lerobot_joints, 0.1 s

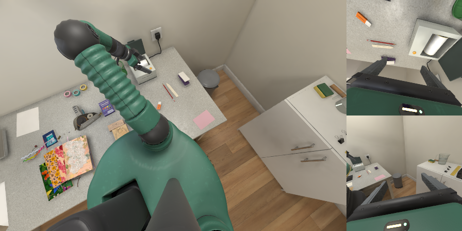R joints 77 44 12 106 50 87 22, 370 -388 1067, 56 78 -26, 83 -54 14, 110. L joints 111 42 26 101 26 40 -113, 194 660 964, 55 6 -83, 0 100 7, 110. Torso joints 679. Base. Camera 58 50 1640, 17 32 -93, 88 -48 0
{"right_j1.pos": 77.1, "right_j2.pos": 43.7, "right_j3.pos": 11.9, "right_j4.pos": 105.8, "right_j5.pos": 50.0, "right_j6.pos": 87.1, "right_j7.pos": 21.6, "right_grip.pos": 100, "left_j1.pos": 110.8, "left_j2.pos": 42.0, "left_j3.pos": 25.6, "left_j4.pos": 101.3, "left_j5.pos": 26.5, "left_j6.pos": 39.9, "left_j7.pos": -113.2, "left_grip.pos": 100, "t1.pos": 679.4, "forward.pos": 0.0, "left.pos": 0.0, "turn_left.pos": 0.0}

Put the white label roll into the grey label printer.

{"done": true}
